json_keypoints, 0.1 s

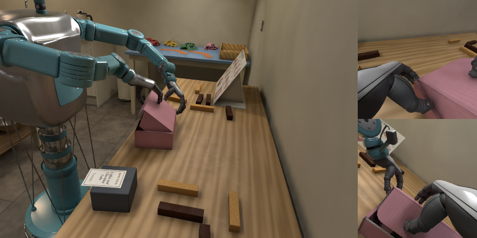R 490 21 151, 19 16 -97, 98 7 20, 58, tips 15 9 124, 21 82 125, 4 82 125. L 566 115 79, -26 -62 -74, -96 14 23, 61, tips 22 -9 125, 21 -85 125, 4 -86 125. Base. Camera 722 -946 576, -9 88 -46, 99 13 5
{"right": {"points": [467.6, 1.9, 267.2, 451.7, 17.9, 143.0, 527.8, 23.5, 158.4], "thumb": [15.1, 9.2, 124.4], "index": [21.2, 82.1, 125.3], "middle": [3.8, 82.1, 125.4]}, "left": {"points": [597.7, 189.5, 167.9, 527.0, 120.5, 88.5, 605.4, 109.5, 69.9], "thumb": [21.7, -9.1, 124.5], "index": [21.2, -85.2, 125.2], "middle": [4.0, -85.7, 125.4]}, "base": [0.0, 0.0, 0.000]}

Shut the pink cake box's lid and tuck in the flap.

{"right": {"points": [474.8, 2.3, 249.6, 468.5, 18.8, 126.7, 530.5, 23.4, 140.7], "thumb": [15.3, 12.0, 124.4], "middle": [4.2, 82.2, 125.4]}, "left": {"points": [594.8, 187.9, 161.2, 531.3, 118.8, 79.3, 595.7, 109.5, 64.4], "thumb": [15.7, -14.9, 124.5], "index": [21.2, -83.2, 125.2], "middle": [4.0, -84.4, 125.4]}, "base": [0.0, 0.1, 0.000]}
